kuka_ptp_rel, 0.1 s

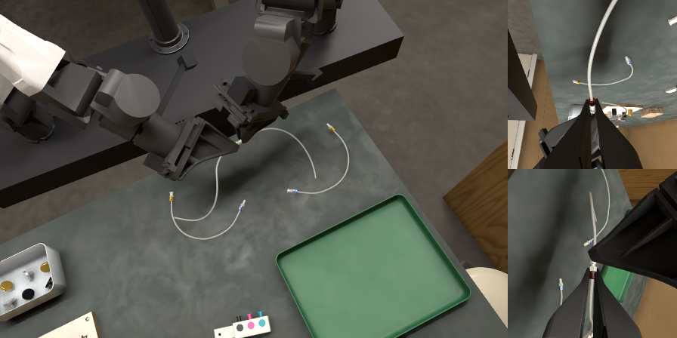R joints 51 0 147 -19 91 100, 278 37 103, 50 60 -62, 51 38 77, 6. L joints 38 -11 140 14 66 -22, 270 65 103, 19 -67 -72, 94 34 -7, 6. Camera 573 29 637, -41 5 -91, 35 93 -11

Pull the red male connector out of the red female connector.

R: PTP_REL {A1 -0.30, A2 0.00, A3 1.04, A4 -2.75, A5 0.09, A6 -1.30}
R: GRIP(0.0)
L: PTP_REL {A1 -1.60, A2 1.66, A3 -1.86, A4 1.75, A5 -2.87, A6 -0.50}
L: GRIP(0.0)
